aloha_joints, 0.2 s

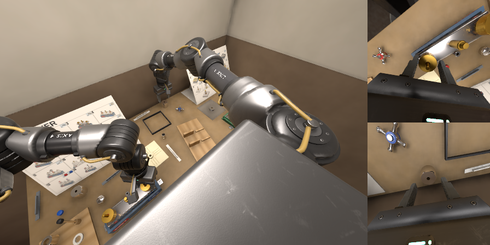R joints 91 23 -125 48 -56 19 123, 695 -366 74, 14 0 -99, 0 100 0, 61. L joints 87 -9 -101 119 -83 2 172, 286 3 101, -13 11 -99, 71 70 -1, 50. Torso joints 757. Base. Camera 107 -49 645, 47 -40 -79, -65 -76 0
[1.524, -0.158, -1.762, 2.074, -1.445, 0.041, 3.005, 0.45, 1.596, 0.405, -2.188, 0.834, -0.986, 0.340, 2.138, 0.55, 0.757, 0.000, 0.000, 0.000]

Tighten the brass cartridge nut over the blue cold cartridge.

[1.523, -0.157, -1.762, 2.075, -1.444, 0.038, 3.007, 0.45, 1.596, 0.404, -2.189, 0.833, -0.986, 0.340, 2.138, 0.55, 0.757, 0.000, 0.000, 0.000]
